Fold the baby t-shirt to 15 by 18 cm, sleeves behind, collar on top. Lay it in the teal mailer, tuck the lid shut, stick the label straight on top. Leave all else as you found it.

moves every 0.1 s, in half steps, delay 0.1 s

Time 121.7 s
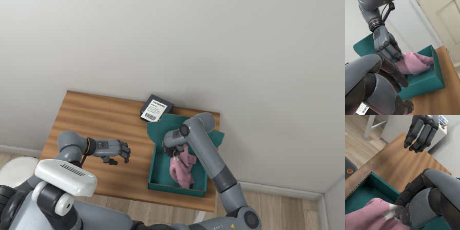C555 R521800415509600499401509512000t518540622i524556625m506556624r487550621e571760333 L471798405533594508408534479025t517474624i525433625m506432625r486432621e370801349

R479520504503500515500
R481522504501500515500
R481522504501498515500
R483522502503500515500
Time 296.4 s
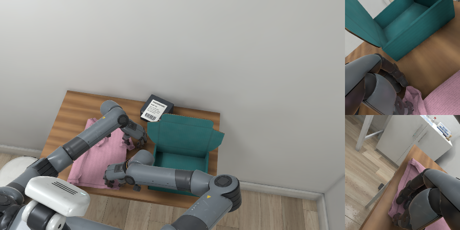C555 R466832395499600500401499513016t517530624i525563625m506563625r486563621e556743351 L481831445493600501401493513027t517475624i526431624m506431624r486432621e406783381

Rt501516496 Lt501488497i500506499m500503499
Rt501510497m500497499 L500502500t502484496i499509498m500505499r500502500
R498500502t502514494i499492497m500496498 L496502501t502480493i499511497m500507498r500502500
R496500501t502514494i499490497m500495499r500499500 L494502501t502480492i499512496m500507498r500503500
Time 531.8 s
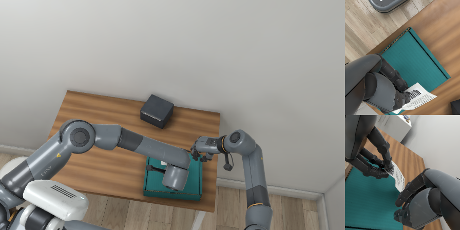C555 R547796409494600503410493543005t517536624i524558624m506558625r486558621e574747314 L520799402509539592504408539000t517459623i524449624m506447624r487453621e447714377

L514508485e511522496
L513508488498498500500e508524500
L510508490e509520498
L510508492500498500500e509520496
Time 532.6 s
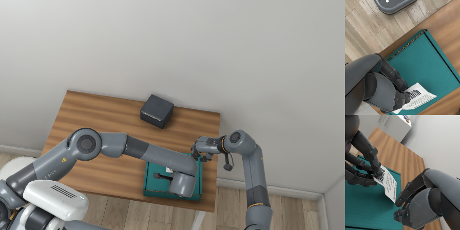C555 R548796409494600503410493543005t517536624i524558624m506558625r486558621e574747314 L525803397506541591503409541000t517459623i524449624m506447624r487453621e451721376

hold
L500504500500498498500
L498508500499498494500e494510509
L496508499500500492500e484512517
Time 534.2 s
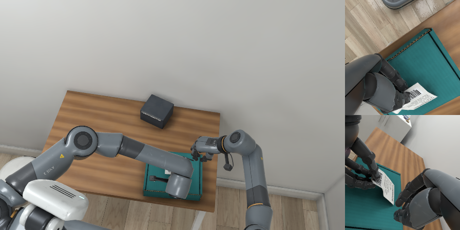C555 R548796409494600503410493543005t517536624i524558624m506558625r486558621e574747314 L524807398508541591495409541000t517460623i524449624m506447624r487453621e447727380

R486506507496496499500 L498504498
R482510508494494501500 L500504498
R479510510494492501500 L500506498e495514503
R481510510494492501500 L498506498e490516506
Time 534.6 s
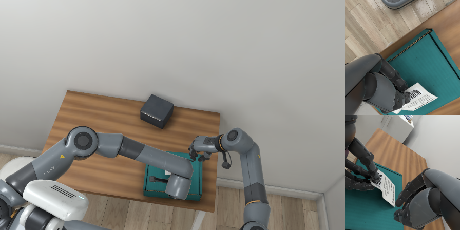C555 R545798410493600500408494540005t517536624i524558624m506558625r486558621e572748319 L524808397508541591495409541000t517460623i524449624m506447624r487453621e447728380

R479512510494492501500 L498506498e497518505
R477512509494490501500 L500506498e497514505
R477516509492490500500 L499506496e495512505
R477514511491490502500 L498504498e495512503
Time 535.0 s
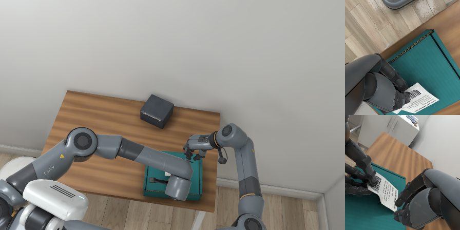C555 R541800412493600495406495534005t517536624i524558624m506558625r486558621e570750324 L524809397508541591495409541000t517460623i524449624m506447624r487453621e447731381

R477514509491490502500 L500504498e498514502
R478516507492490500500 L500504498e495516503
R478516506492490500500 Le495514503
R480514506492490500500
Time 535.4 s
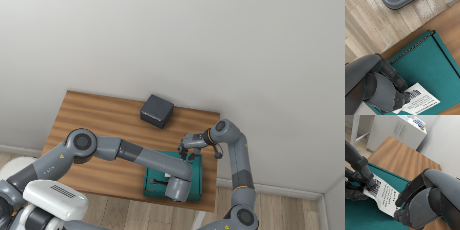C555 R535804414493599487403496526005t517536624i524558624m506558625r486558621e565753333 L524810396508541591495409541000t517460623i524449624m506447624r487453621e445735382

R480516506494490501500
R481518504496494501500 Lt506478491i498520490
R481516502
R484514501 L500500498
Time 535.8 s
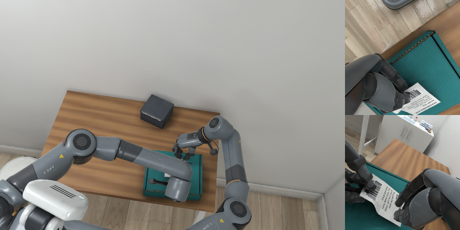C555 R531807415493598482402497521005t517536624i524558624m506558625r486558621e562754337 L524810396508541591495409541000t517460623i524450624m506447624r487453621e445735382

R486514499
R488514499
R488512499
R490512498
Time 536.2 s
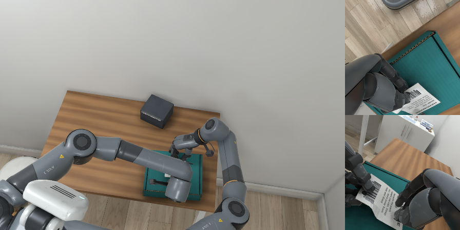C555 R528810415493598482402497521005t517536624i524558624m506558625r486558621e561755337 L524810396508541591495409541000t517460623i524450624m506447624r487453621e446735382

R490510498
R492508498
R494508499
hold
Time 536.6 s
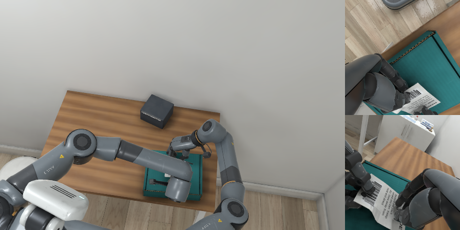C555 R526813415493598482402497521005t517536624i524558624m506558625r486558621e561757337 L524810396508541591495409541000t517460623i524450624m506447624r487453621e446735382

hold
hold
R498504500
R498508500 L500500502e495512503
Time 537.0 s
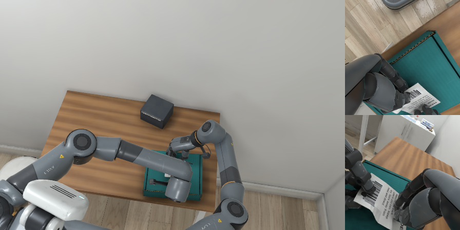C555 R526814415493598482402497521005t517536624i524558624m506558625r486558621e561757337 L524810396508541591495409541000t517460623i524450624m506447624r487453621e446735382

R500512500 Le493518505
R500510500 L500502502
R500510500
R500510498 L500500500
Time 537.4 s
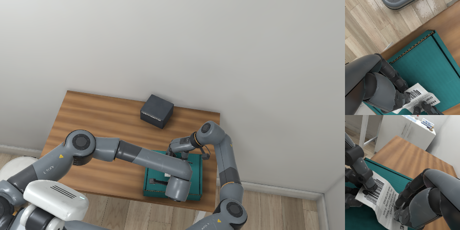C555 R526816415493598482402496521005t517536624i524558624m506557625r486558621e561758337 L524811397508541591495409541000t517460623i524450625m506447624r487453621e445737382

R500508498
R500508500
R502508500
Rm500502501
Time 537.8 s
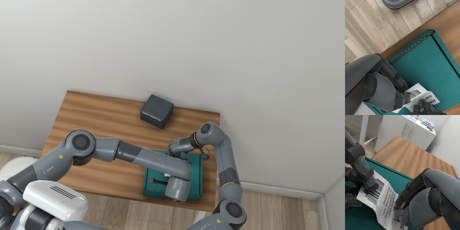C555 R525817415493598482402496520004t517536624i524558624m506556624r486558621e560759337 L524811397508541591495409541000t517460623i524450625m506447624r487453621e445737382

Lt505477490m500506497
hold
Rm500503502
hold
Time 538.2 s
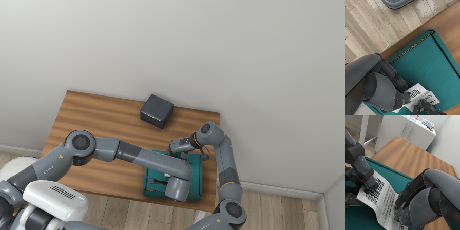C555 R526817415493598482402496520004t517536624i524558624m506556624r486558621e560759337 L524811397508541591495409541000t517460623i524450625m506447624r487453621e445738382

Rt499499500 Lt503483493i499516493m500505498
L500498500t501494498i500505498m500502499
Rm500504502 L500496500t500501500i500499500m500499500r500499500
L500494500t500501500i500498500r500498500
L500494498t500502500i500498500m500498500r500497500
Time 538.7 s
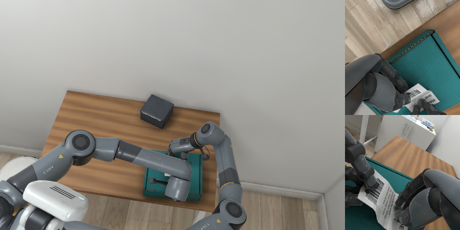C555 R526817415493598482402496520005t516536623i524558624m506557624r486558621e560759337 L524810397508541591495409541000t517461623i524449625m506446624r487452621e445737382

Rm500504503 Lt500502500i500498500m500498500r500497500
Rm500505503 L499500494t500506500i501493500m500495499r499493500
L500500492i501488500m500493499r499490500
L500500490i501489499m500493499r499490500
